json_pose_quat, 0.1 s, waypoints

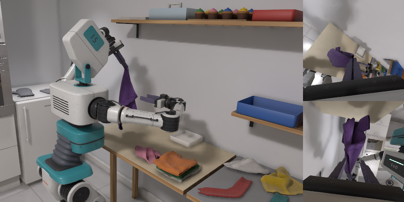R 447 -106 1088, -11 99 0, -99 -11 0, 57. L 448 89 1257, 41 -38 -83, 54 -63 56, 3. Base. Camera -644 -1196 1514, 70 66 -28, 70 -72 4
{"right": {"position": [0.447, -0.106, 1.088], "rotation": [0.470, -0.528, 0.471, 0.527], "gripper": 0.057}, "left": {"position": [0.448, 0.089, 1.257], "rotation": [0.263, 0.893, 0.341, 0.130], "gripper": 0.003}, "base": [0.000, 0.000, 0.000]}

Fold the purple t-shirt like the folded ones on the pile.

{"right": {"rotation": [0.470, -0.530, 0.473, 0.523]}, "left": {"position": [0.445, 0.091, 1.256], "rotation": [0.275, 0.898, 0.329, 0.103], "gripper": 0.000}}
